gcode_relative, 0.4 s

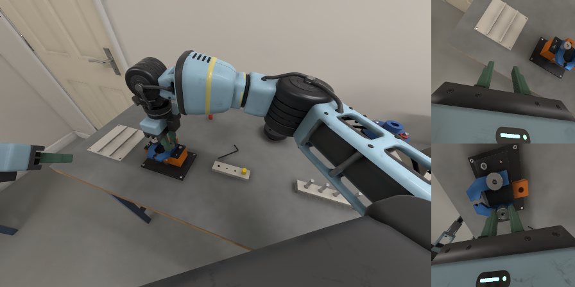R 534 47 105, 0 1 -100, 84 -55 0, 23. L 498 313 160, 57 -15 -81, -26 -97 -1, 38. Base. Head -14 47. Camera 193 -19 446, 66 -16 -73, -24 -97 0

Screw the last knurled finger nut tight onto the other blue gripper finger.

T1 G91 G1 X0.0 Y0.1 Z-0.1 A0.0 B0.5 C-44.5 S0.0
